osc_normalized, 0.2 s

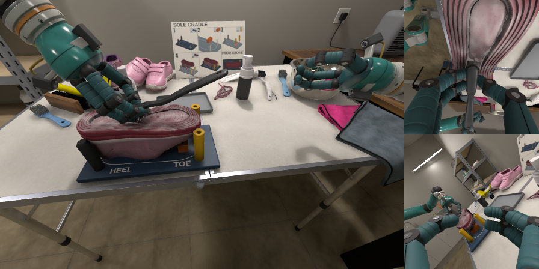R 501 -247 183, 38 93 4, 72 -27 -64, 37, tips 0 -28 130, 12 26 131, -12 26 131. L 455 91 134, -3 -54 -84, 100 1 -4, 10, tips 0 14 145, 12 -12 146, -12 -13 146. Base. Head -6 41. Camera 189 -9 294, 75 -8 -66, -10 -99 0

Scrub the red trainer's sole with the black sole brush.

[0.000, 0.000, 0.000, 0.000, 0.000, 0.000, 0.42, 0.000, 0.000, 0.000, 0.000, 0.000, 0.000, 0.000, 0.000, 0.000, -0.002, -0.068, 0.002, 0.007, 0.000, 0.000, 1.00, 0.000, 0.000, 0.000, 0.000, 0.000, 0.000, 0.000, 0.000, 0.000, 0.000, 0.000, 0.000, 0.000, 0.000]
